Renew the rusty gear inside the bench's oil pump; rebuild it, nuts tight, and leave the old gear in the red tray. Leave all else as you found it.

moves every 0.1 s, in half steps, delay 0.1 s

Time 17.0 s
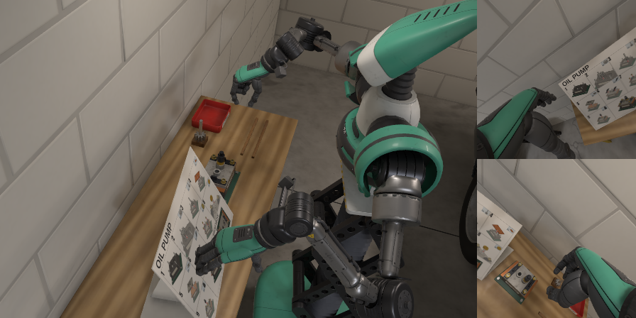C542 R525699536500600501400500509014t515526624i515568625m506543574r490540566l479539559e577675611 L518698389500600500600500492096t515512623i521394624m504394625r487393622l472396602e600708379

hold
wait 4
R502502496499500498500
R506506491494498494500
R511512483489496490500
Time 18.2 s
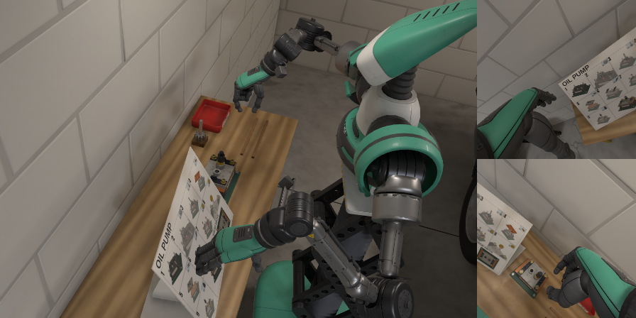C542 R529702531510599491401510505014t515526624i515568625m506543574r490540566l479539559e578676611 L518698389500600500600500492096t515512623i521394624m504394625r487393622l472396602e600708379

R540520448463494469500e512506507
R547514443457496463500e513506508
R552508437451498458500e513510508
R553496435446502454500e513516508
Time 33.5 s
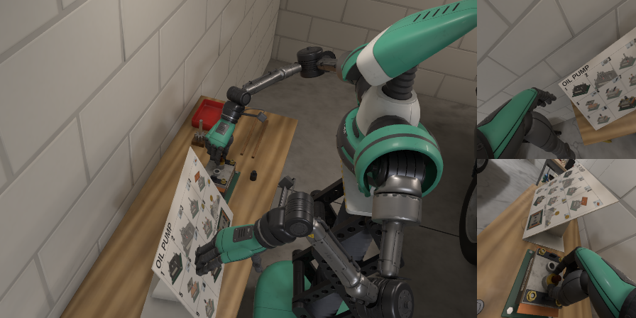C542 R513758534500600500449501414007t515530624i516561625m507544571r490540563l479539556e587701610 L518698389500600500600500492096t515512623i521394624m504394625r487393622l472396602e600708379

R501458502m500500497r500500497l500501498
R500462500m500500497l501501498
R500476500m500500497r500501497l500501498
R500488500
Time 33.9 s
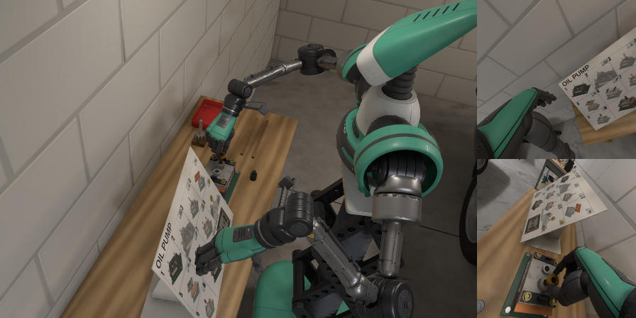C542 R513751535500600501449501414009t515529624i516563625m507544567r490540560l479540554e586699611 L518698389500600500600500492096t515512623i521394624m504394625r487393622l472396602e600708379

Rm500500497r500501497l500501498
hold
hold
R501488516m500501499r499501499l500501499
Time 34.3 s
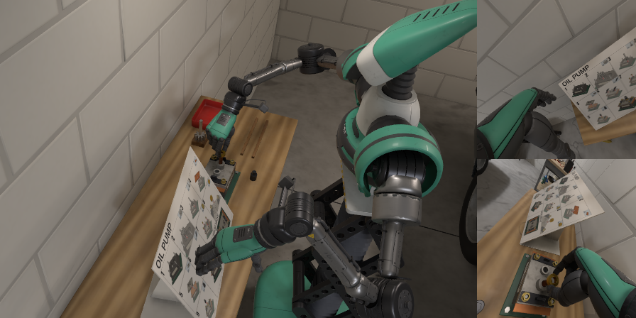C542 R513750535500600500449501414010t515528624i516564625m507544564r490541557l479541552e586698611 L518698389500600500600500492096t515512623i521394624m504394625r487393622l472396602e600708379

R500482536
R499504565
R501536583
R501558590
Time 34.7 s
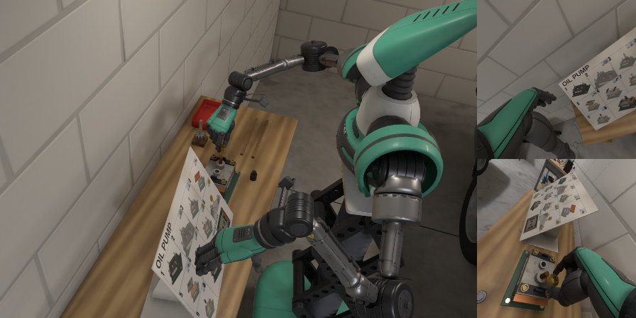C542 R513749541500600500449501414011t515528624i516564625m507545563r490542556l478542551e589697614 L518698389500600500600500492096t515512623i521394624m504394625r487393622l472396602e600708379

R499564589498500501500
R499568589e528498513
R500568588
R500568588
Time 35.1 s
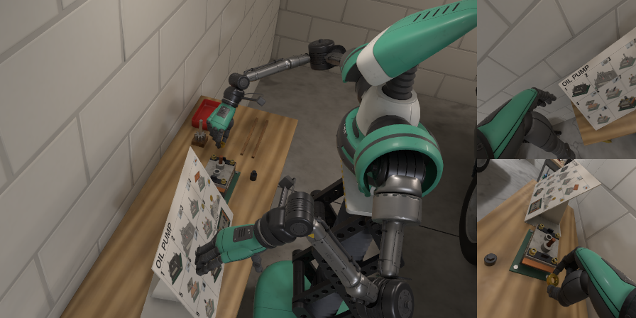C542 R514761560500600500449500414011t515528624i516564625m507545563r490542556l478542551e597696617 L518698389500600500600500492096t515512623i521394624m504394625r487393622l472396602e600708379

R501566583
R500562562
R500554536
R500540514
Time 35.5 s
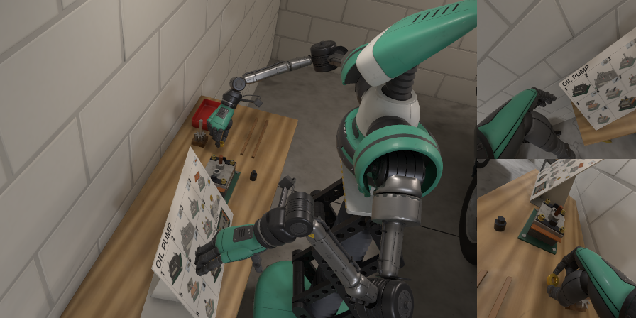C542 R514775576500600500449500414011t515528624i516564625m507545563r490542556l478542551e599699617 L518698389500600500600500492096t515512623i521394624m504394625r487393622l472396602e600708379

R499524503
hold
Rt502510498i501491498r500501500
R502502499t500503499i500497499
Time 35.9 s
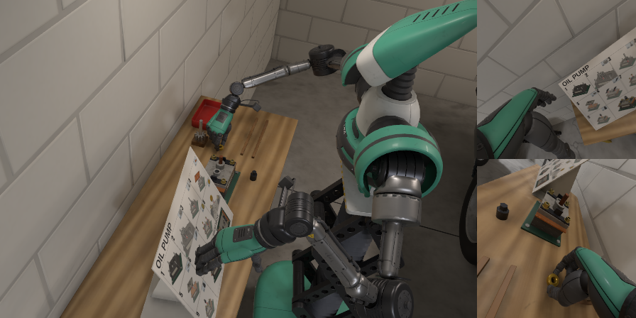C542 R514781578500600500449500414011t515528624i516563625m507545563r490542556l478542551e598701616 L518698389500600500600500492096t515512623i521394624m504394625r487393622l472396602e600708379

Rt500499500i500501500r500499500
Rt500499500i500501500r500499500
Rt500498500i500501500
Rt500497500i500502500
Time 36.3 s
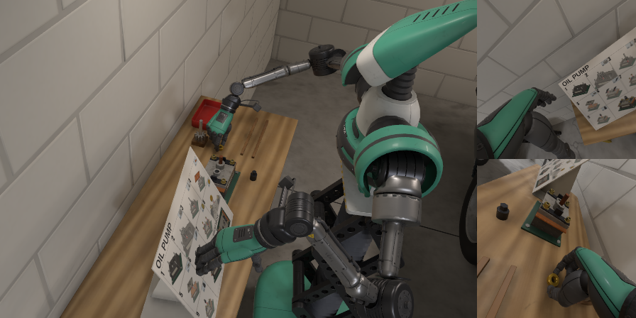C542 R514781578500600500450500414013t515528624i515566625m507545563r490542556l478542551e598701616 L518698389500600500600500492096t515512623i521394624m504394625r487393622l472396602e600708379

Rt500493500i500505500m500500502r500500501l500499501
Rt500492500i500508500m500499505r500500502
Rt501492500i500508500m500500506r500499506l501498505
Rt501493501i500507500m500500506r500499505l500499504
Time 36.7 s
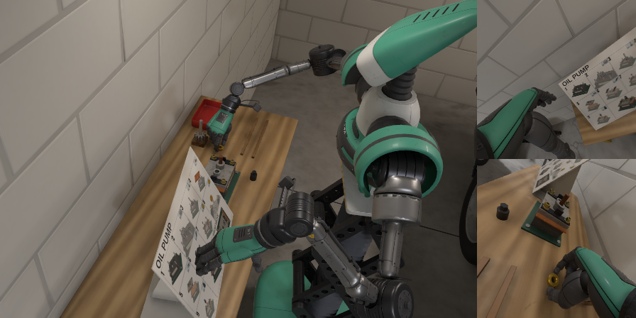C542 R514781577500600500450500414019t515523624i515570625m507545565r490541557l478541551e598701616 L518698389500600500600500492096t515512623i521394624m504394625r487393622l472396602e600708379

Rm500500506l501499506
Rt500498501i499501500m499499505r500500505l500499505
Rt500505500i500496500r500500504l501499503
Rt501510498i501490499m500500499r500500501l500500499
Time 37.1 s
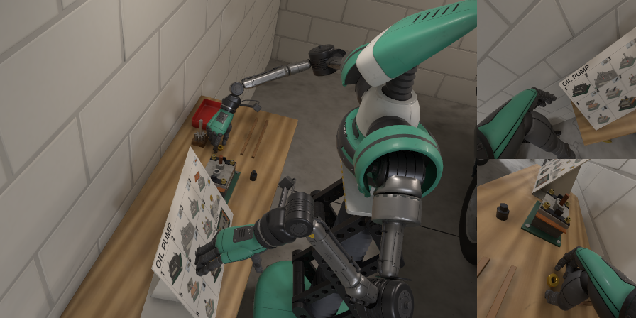C542 R514781577500600500450500414026t515519624i515576625m506544573r490540563l479539558e598701616 L518698389500600500600500492096t515512623i521394624m504394625r487393622l472396602e600708379

Rt501515497i502487498m500500497r500500497l501500497
R500500500t500499500i499500500m500500501r500500501l500500501
R499482498t499493501i499505501m500500502l500500502
R499464496t499495501i499503501
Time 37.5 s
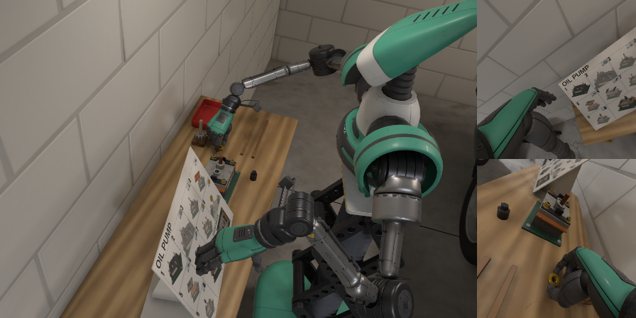C542 R514781578501600500450500414012t516528623i516567624m506544572r490540564l479539557e599701616 L518698389500600500600500492096t515512623i521394624m504394625r487393622l472396602e600708379

R506450480501496504500t500505499i500494499m500500499r500500499l501500500
R513444461502492511500t501512498i501488498m500500497r500500497l501500497
R518440436504488514500t500503500i500497500m500500501r500500501l500500501
R522438421506486517500t500501501i500499501m500500502r500500501l500500501
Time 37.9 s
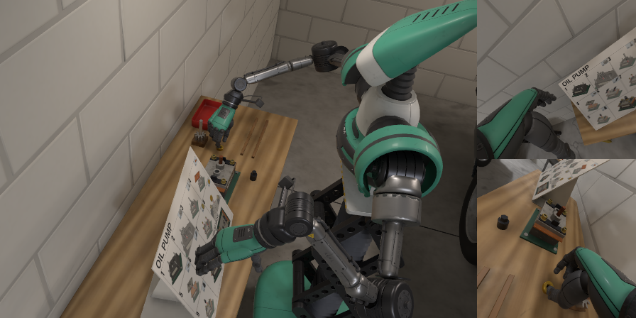C542 R515772574497600501452499412012t515528623i516566624m506543572r490540565l479539558e601698618 L518698389500600500600500492096t515512623i521394624m504394625r487393622l472396602e600708379

R524438413508484519500t500497501m500500502e507474510
R524440413508484519500t500505499i500494499m500500498r500500498l500500499
R525450410509484518500t500499500i499500500m500500501r500500501l500500501
R526468409510484520500t500504500i500496499m500500499r500500499l501500500
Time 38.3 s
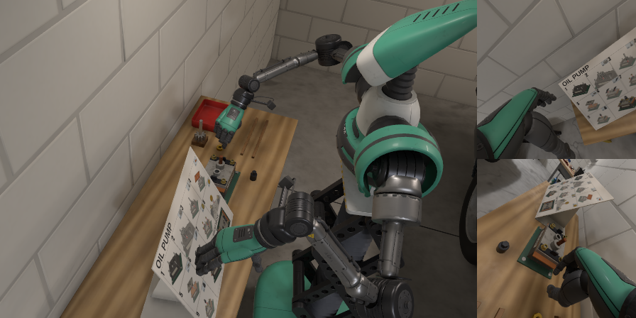C542 R519759557484599505462498408010t515529624i516564625m506543573r490540565l479539559e602693620 L518698389500600500600500492096t515512623i521394624m504394625r487393622l472396602e600708379

R521492422509486518500t500498501i500502501m500500502r500500501l500500501
R517512441506488513500t500502500i500497500m500501500l500500499
R510520467t500498501i500502501m500500501l500500501
R503516486501498502500l501500500
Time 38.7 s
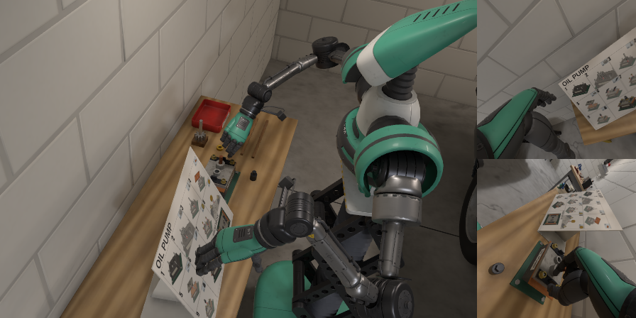C542 R523756541472595509471500404008t515530624i516563625m506543574r490540566l478539559e600696618 L518698389500600500600500492096t515512623i521394624m504394625r487393622l472396602e600708379

R501510497
hold
hold
hold
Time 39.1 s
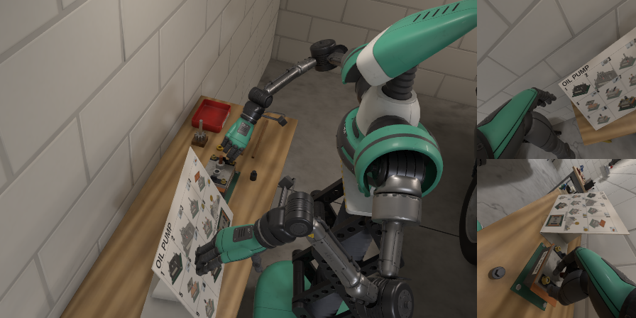C542 R523759539471595509472501404010t515529625i516564626m506543574r490540566l479539560e599697618 L518698389500600500600500492096t515512623i521394624m504394625r487393622l472396602e600708379

R501506502500498500500t500501500
R501514502
R501520502
R503520501t500504500i500496500
R503512501500498500500t500504499i500497499
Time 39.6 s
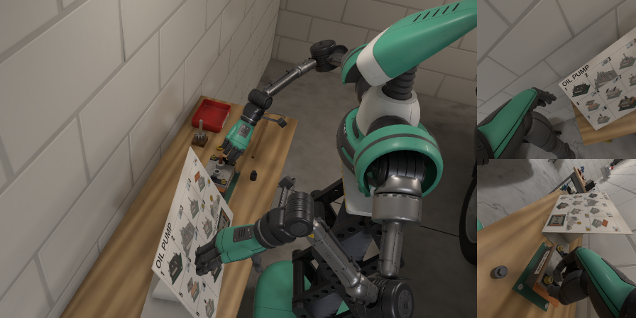C542 R523761539471595509473501404009t515529625i516564626m506543574r490540566l479539559e599698617 L518698389500600500600500492096t515512623i521394624m504394625r487393622l472396602e600708379

R500504500t500510497i501490497m500500498r500500499l500500499
Rt499504500i500496500m499500500r500500501l499500500
R500500500500494500500t500506499i501494499m500500499r500500499l500500499
R503500501500466500500t501514496i502488496m500500497r500500497l500501498
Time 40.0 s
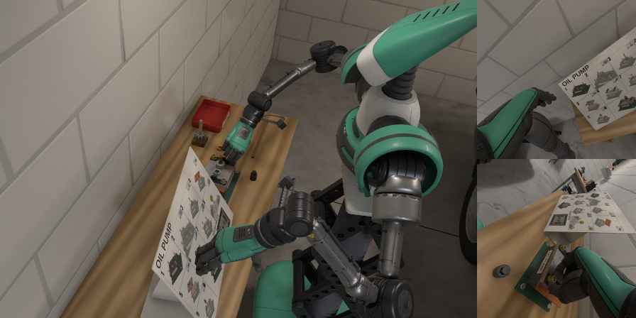C542 R523763540471595509474501404002t515534624i516558625m506543573r490540566l479539559e599698617 L518698389500600500600500492096t515512623i521394624m504394625r487393622l472396602e600708379

R502502503500438500500t502520492i503483492
R501500502500418500500m500500497r500500497l501501497
R501500502500404500500t502517494i503484494m500500497r500500497
R503500501498412501500t500515494i503485494
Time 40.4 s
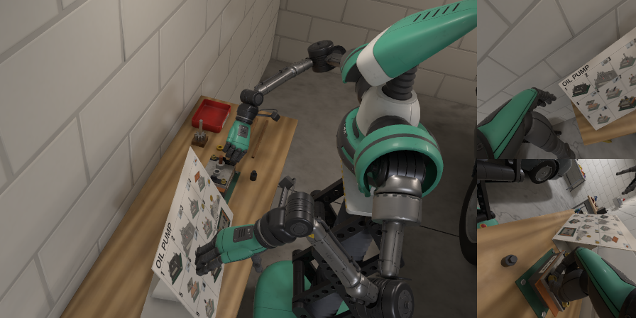C542 R524763540470595498510501400000t517538623i516556624m506543570r490540563l479540557e596698616 L518698389500600500600500492096t515512623i521394624m504394625r487393622l472396602e600708379

R503500498497448499500t498506498i501494498m500500501r500500501l500500501
Rt498496500i499505500m500500504r500500504l500499503
R501502497502496499500t498492501i498509501m500500506
Rt498492501i498510501m500500503r500501503l500499502
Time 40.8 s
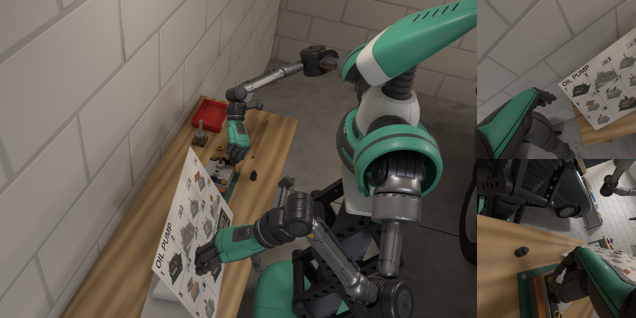C542 R524762540473595485548500412000t517536623i517556624m506543570r490540563l479540557e590701612 L518698389500600500600500492096t515512623i521394624m504394625r487393622l472396602e600708379

Rt499493501i499506501m500500502r500500502l500500502
Rt499496501l500500501
hold
hold
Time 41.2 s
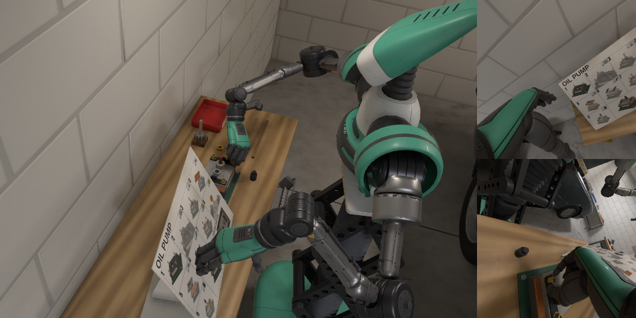C542 R524763539473595485549500413011t515528624i515564625m506544574r490540566l479539560e589701611 L518698389500600500600500492096t515512623i521394624m504394625r487393622l472396602e600708379

R498500501500538500500
R497502499500574500500t500501500
R499500498500592500500t500502499
R501500497500592500500
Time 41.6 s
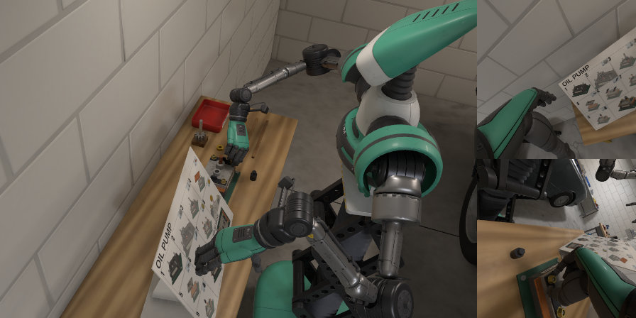C542 R523763540471595493526501403012t514527625i515564625m506544574r490540566l479539560e593700614 L518698389500600500600500492096t515512623i521394624m504394625r487393622l472396602e600708379

R501498494500590500500e539514508
R498498494498588501500t501501500e539548491
R498498497498562501500t500504500i500496500
R497498499499530503500
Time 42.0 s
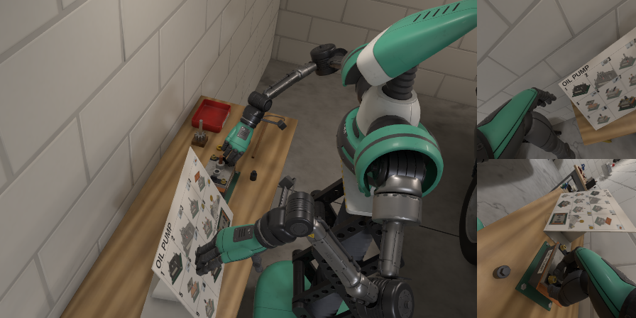C542 R524763539472595512465501406010t515529624i515564625m506544574r490540566l479539560e601703616 L518698389500600500600500492096t515512623i521394624m504394625r487393622l472396602e600708379

Rt500504500i500496500
R500500500500498500500t500499500i500499500
R503500501500470500500t501505498i501495498m500500499r500500499l500500499
R504500502500438500500t501512496i502489496m500500497r500500497l500500497
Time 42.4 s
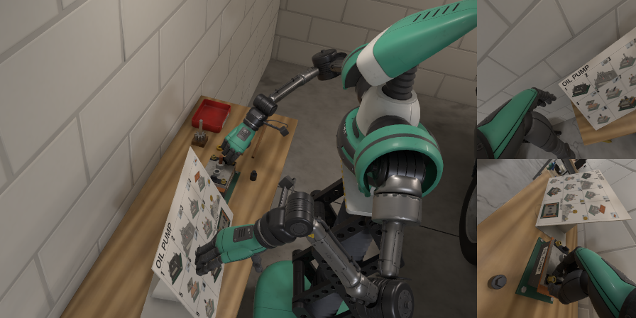C542 R523763540473595515453501412005t515532624i516560625m506544574r490540566l479539560e602705615 L518698389500600500600500492096t515512623i521394624m504394625r487393622l472396602e600708379

R501500504500418500500t502519493i503483493
R501500504500412500500m500500497r500500497
R502498503500406500500m500500497r500500497l501501498
R502498503497398499500t501513496m500500497l501501498
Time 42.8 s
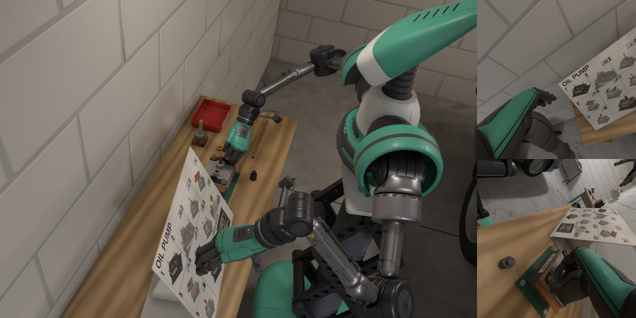C542 R523763540469595501501501400000t516538622i516556624m506544571r490540563l479539557e598702615 L518698389500600500600500492096t515512623i521394624m504394625r487393622l472396602e600708379

R504500502499396498500m500500497r500500498l501500498
R507500503499426498500t502507498i502491497m500500499r499500500l501500500
R507500503502466499500t501498501i500501500m500500503r500500502l500499502
Rt501492502i499508502m500500506r500501504l500500504
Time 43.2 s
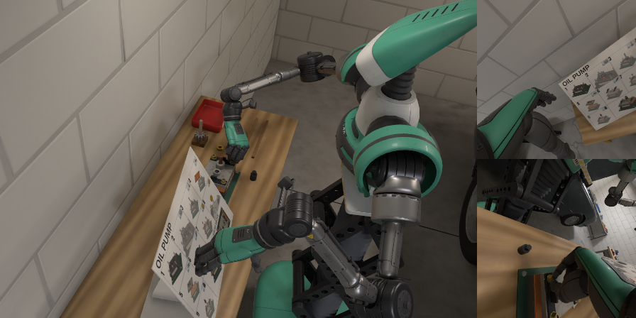C542 R523763539476595481561500421000t514539622i517555623m507544568r490540561l480540555e587705608 L517698389500600500600500492096t515512623i521394624m504394625r487393622l472396602e600708379

R505500504502502499500t501490502i498509502r500501504l499500503
R503502501500538500500t501491502i498508502m500500502r500500502l500500502
R501502497500580500500i499503501m500500501r500500502l500500502
R501502497502600499500t502495501l500500501e563476545
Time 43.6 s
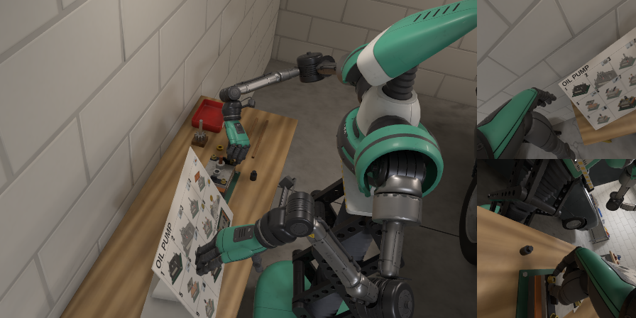C542 R524763540475595483557500418007t514531624i515564626m507544574r490541565l479539558e588705609 L518698389500600500600500492096t515512623i521394624m504394625r487393622l472396602e600708379

R501500497500602500500t501499500r500500501
R499500496500598500500t500501499i500499499e546490523
R500498493498596501500t500502499e544526502
R498498494499578503500t500506500i501494500e540546488
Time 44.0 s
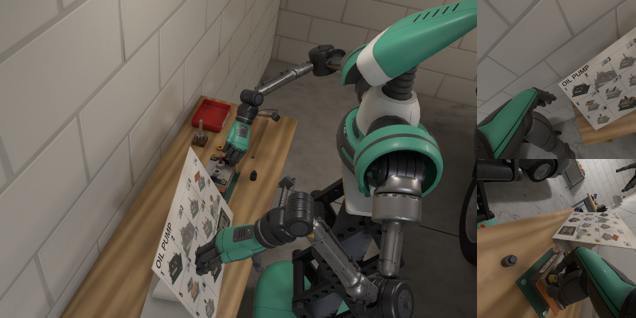C542 R524763540471596504491502400011t515528625i515564626m507544574r490540566l479539560e599702616 L518698389500600500600500492096t515512623i521394624m504394625r487393622l472396602e600708379

R498498497498544504500t500505500i501496500
R497496499499514503500i501495500
Ri500497499
R500500500500482500500t500509497i501490497m500500498r500500498l500500499
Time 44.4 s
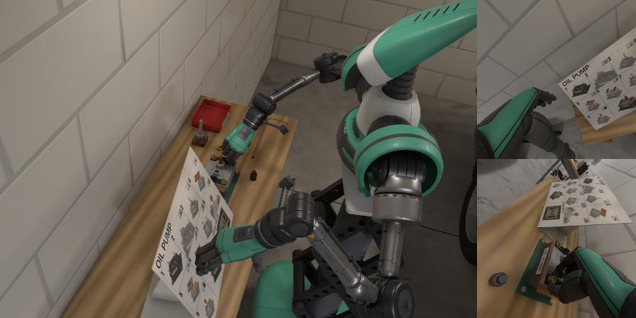C542 R523763540472595513457500410004t515532625i516559626m507544574r490540566l479539560e604707614 L518698389500600500600500492096t515512623i521394624m504394625r487393622l472396602e600708379

R501502502500448500500t501512496i502489496m500500497r500500497l500500497
R502500503500422500500t501510497i501491497m500500497
R502500506500408500500t501508498i501492497m500500497r500500497
R503500505500400500500t501510497i502488496m500500497r500500497l501500498
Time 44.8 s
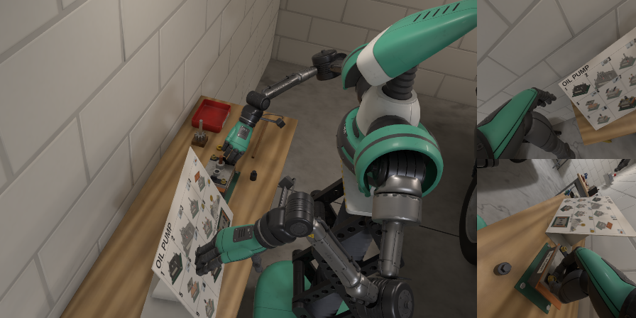C542 R523763540470595505486501401000t515537623i516555624m507544572r490540563l479539557e601705615 L518698389500600500600500492096t515512623i521394624m504394625r487393622l472396602e600708379

R502500503500394500500t501512496i502486495m500500497l501501498
R504502502499392498500i503485494m500500497r500500497
R504500502499422498500t502508497i502489495m500500499r500500499
R505500504499462498500t501499500i500499499m500500503r500500502l500499502
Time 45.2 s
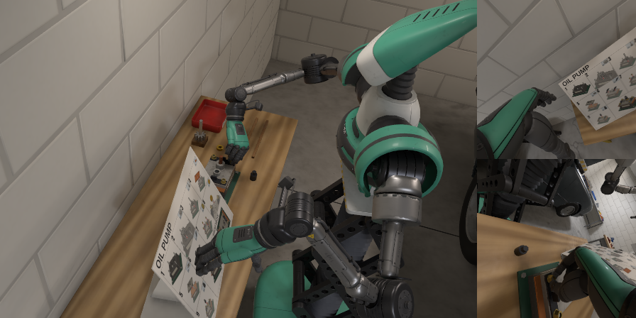C542 R523763539474595484555500416000t514539623i516555625m507544568r490540560l480540555e589708608 L518698389500600500600500492096t515512623i521394624m504394625r487393622l472396602e600708379

Rt501492502i499508501m500500502r500498503l499499502
R508500505503500501500t501491502i499509501m500500502r500500506
R504502502503536501500t501491502i499509501m499500504l500500503
R499502498502578499500t501493501i499504501m500499504l500500503e556486542
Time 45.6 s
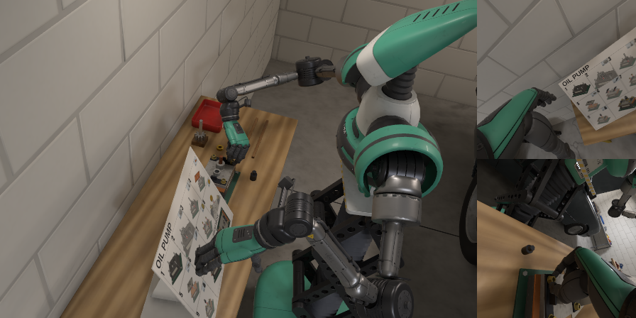C542 R524763540478595479568500427003t514534624i516560625m507544570r490539563l479539557e586708605 L518698389500600500600500492096t515512623i521394624m504394625r487393622l472396602e600708379

R499502498502604499500t502494501m500500503l500500502
R501504497500610500500i500499500l500500501
R499498496498606501500t501501500e557492525
R500498493498602501500e553528501
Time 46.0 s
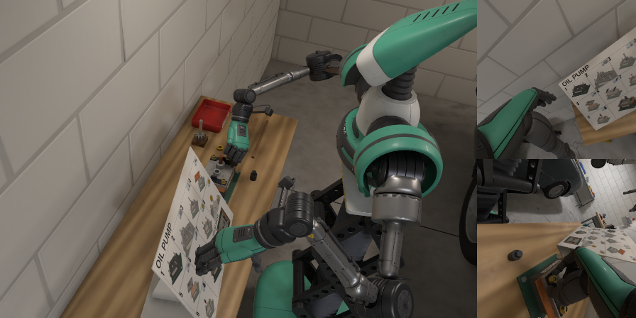C542 R524763540471596498512502401012t515527625i515564626m507543574r490540566l479539559e598705613 L518698389500600500600500492096t515512623i521394624m504394625r487393622l472396602e600708379

R497498495498580504500t500508500i501494500e543546486
R496498498498544504500
Rt499506500
R499498498t500507498i501493498r500500499
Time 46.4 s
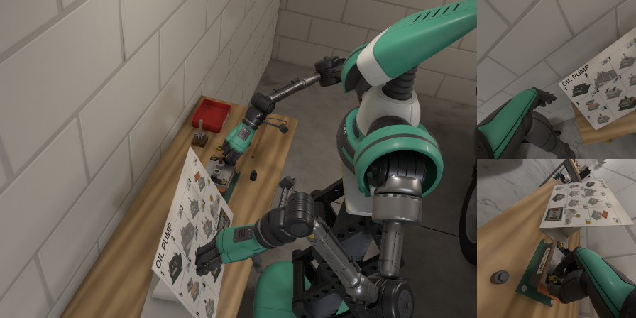C542 R523763540472595513460500408005t515532625i516560626m507544574r490540566l479539559e606711613 L518698389500600500600500492096t515512623i521394624m504394625r487393622l472396602e600708379

R502500499500478500500t500511497i501490497m500500497r500500497l500500497
R503500501502440499500t501508497i501492497
R503500505502410499500t502507498i501495498m500500497r500500497
R502500506500396500500t501503499m500500497r500500497l500500498
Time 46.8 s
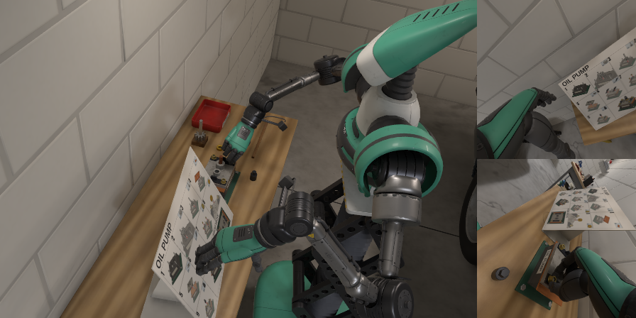C542 R523763540471595508476501403000t514537624i516556625m507544572r490540564l479539557e604709613 L518698389500600500600500492096t515512623i521394624m504394625r487393622l472396602e600708379

R502500503497390499500i501494498m500500497l500501498
R502500503497386499500t501508497i502490497m500500497r500500497
R499500503497402499500t500508498i502491498
R498502501500442500500t499502499i500498499m500500501r500500501l501499501
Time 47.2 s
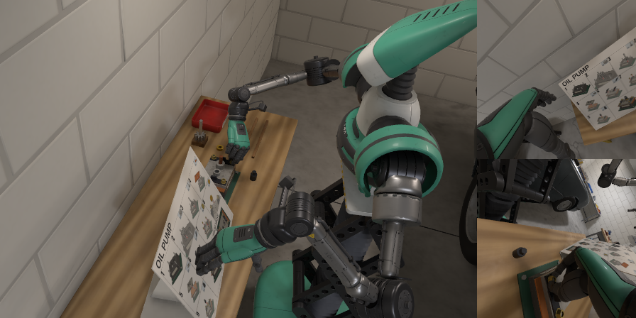C542 R524763540473595486549500413000t516537624i516555625m507544568r490540561l479540555e592710608 L518697389500600500600500492096t515512623i521394624m504394625r487393622l472396602e600708379

Rt499496500i499505500m500500505l500500502
R502504499502496499500t499493500i499508500m500500506l500500503
Rt499493501i499508501r500500502l500500503
R500502500500500500500t499493501r500500502l500500502
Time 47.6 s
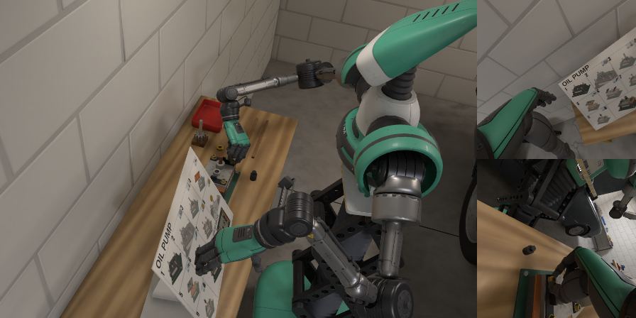C542 R524763540478595479569500428002t516535623i516559625m507544572r490540562l479540557e587711604 L518698389500600500600500492096t515512623i521394624m504394625r487393622l472396602e600708379

Rt499494501i499502500
Rr500500502l500499501
Rt500496501r500500502
R498502501500516500500
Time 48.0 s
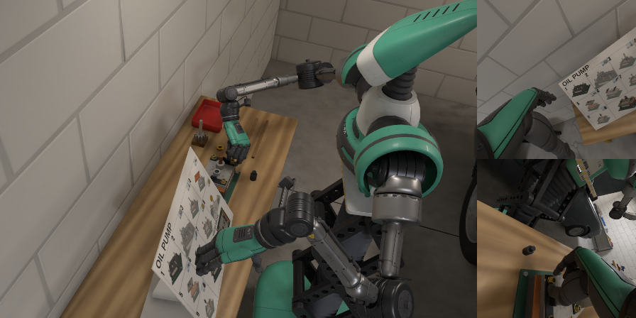C542 R524763540479595478570499428009t514530624i515564625m507544574r490540564l479540559e586711604 L518698389500600500600500492096t515512623i521394624m504394625r487393622l472396602e600708379

R498504497503554501500t501497501r500500501
R498504497503590501500
R501504497500606500500e571482547
R499502496498608501500t502500500
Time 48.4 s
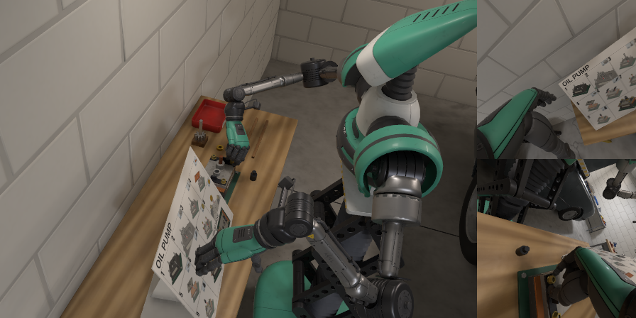C542 R524763539473596488543501410012t514527625i515564625m507544574r490540566l479539559e593710608 L518698389500600500600500492096t515512623i521394624m504394625r487393622l472396602e600708379

R498498494498606501500t501502499e562512515
R498496494498594501500t500507499i500498500e555538493
R498496497498558504500i500497501
R497496499499522503500i500496500
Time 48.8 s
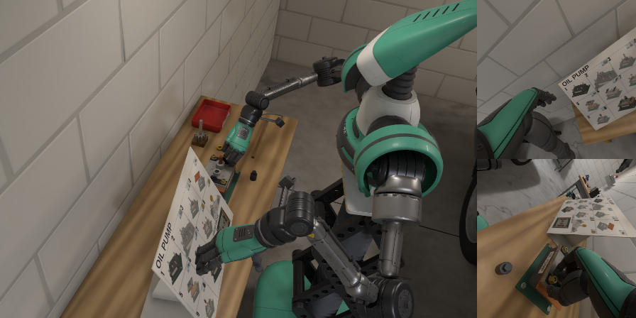C542 R524763539472596509474501403010t516529624i515564625m507544574r490540566l479539559e605712612 L518697389500600500600500492096t515512623i521394624m504394625r487393622l472396602e600708379

Rt500499500i501495500
R500500500500486500500t500502499i500497499
R501500502500452500500t501509497i502492497m500500498r500500498l500501498
R502500503500420500500t502517495i503485494m500500497r500500497l501500497
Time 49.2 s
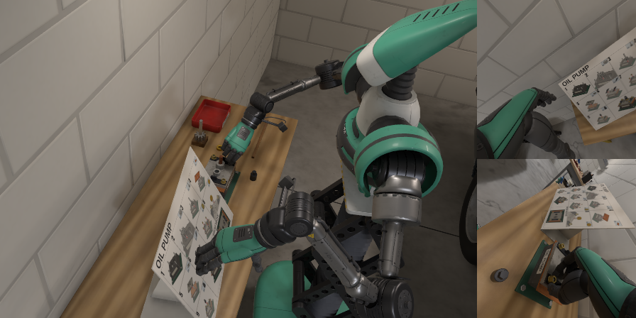C542 R523763539471595511468501405005t515532624i516559625m507544574r490540566l479539559e606713612 L518698389500600500600500492096t515512623i521394624m504394625r487393622l472396602e600708379

R501500504500400500500t501515496i502487495m500500497l501501497
R501502504500394500500t501515496i502486495m500500497r500500497l501501497
R501502504500390500500t501516494i502484494m500500497r500500497
R499504503499400498500t500510496i502490496m500500498r500500498l500500499
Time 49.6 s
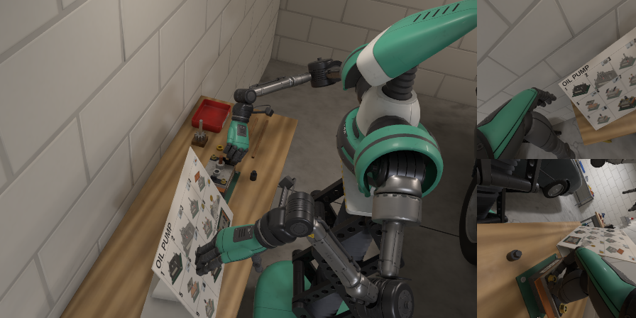C542 R523763540471595492530501405000t517537623i516556624m507544571r491540562l479540556e597711609 L518698389500600500600500492096t515512623i521394624m504394625r487393622l472396602e600708379

R498504501499436498500t499500500i500499500m500500501r500500501l500499501
R500504500t499496501i499504501m500500503r500500503l500499502
R503504501503494501500t499495501i499504501
R503504501503508501500t500495501i500505501
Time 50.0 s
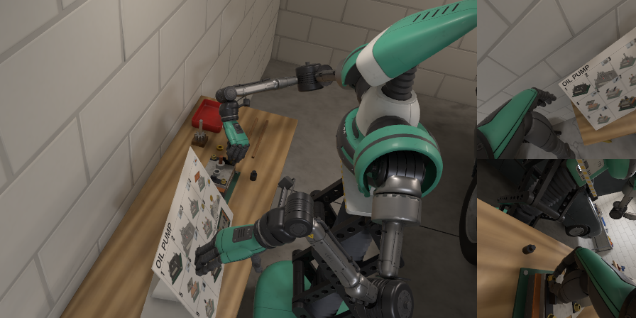C542 R524763540478595478570500429000t516537623i516555624m507544570r491540562l479539556e587713603 L518698389500600500600500492096t515512623i521394624m504394625r487393622l472396602e600708379

R501504497502548499500i499504500
R498504497500590500500
R501504497500610500500t501498500
R502504499500612500500t502497500l500500501
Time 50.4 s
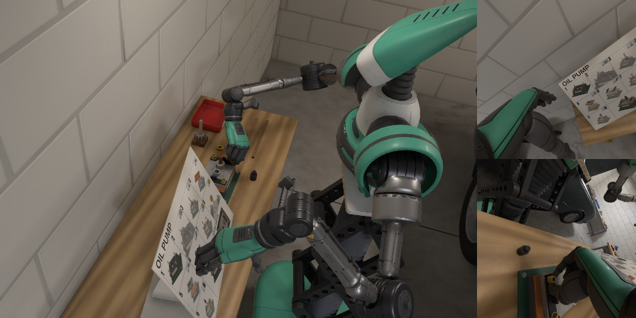C542 R523763539473595487546501411004t514533624i516560624m507544572r491540563l479539557e593712607 L518698389500600500600500492096t515512623i521394624m504394625r487393622l472396602e600708379

R502502496498612501500t503497501e573518512
R498496494497602502500t500501501i499504501m499499503r499500503l500500503e565546486
R498496497497566502500t499503501
Rt499505500
